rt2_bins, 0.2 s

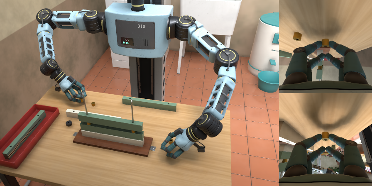R 310 -247 44, 0 67 -74, -100 0 0, 14, tips 18 -15 130, 19 15 131, -19 8 128, -19 -8 128. L 549 242 46, 0 -66 -75, 100 0 0, 13, tips 19 14 131, 19 -15 131, -19 -8 128, -19 6 128. Base. Camera 1229 346 839, -77 -23 -60, -26 96 -4

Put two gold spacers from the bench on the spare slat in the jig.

0 142 139 159 128 128 128 254 128 129 128 128 128 128 128 128 128 128 128 128 124 114 168 128 128 128 254 128 129 128 128 126 129 128 126 129 128 129 128 128 128 128
